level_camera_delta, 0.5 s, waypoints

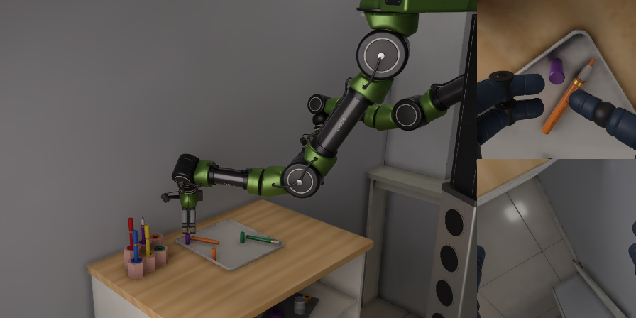R 271 630 1856, -23 95 22, -38 -30 88, 126, tips 0 -75 146, 12 73 147, -12 73 147. L -148 729 1538, 0 100 0, -4 0 100, 19, tips 0 18 129, 12 -18 130, -12 -17 131. Base. Camera 781, 0 31 95, 100 -1 0

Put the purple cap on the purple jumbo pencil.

R500500500t500500500i500500500m500500500 L499527500500500500501t500500500i500500500m500500500 B500500500
